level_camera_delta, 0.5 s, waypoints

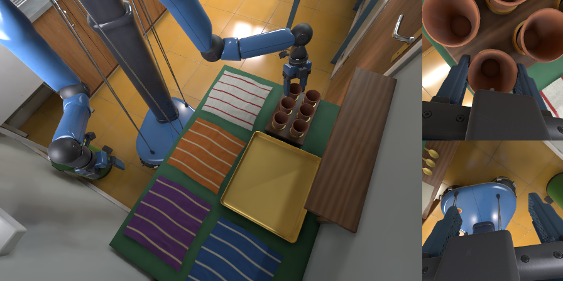R -452 715 182, 0 100 0, -96 0 -27, 94. L 302 731 520, 11 92 -39, -96 0 -28, 60. Base. Camera 796, -7 92 38, 100 8 0

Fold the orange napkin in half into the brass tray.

R500500500 L500500500500500500519 B500500500
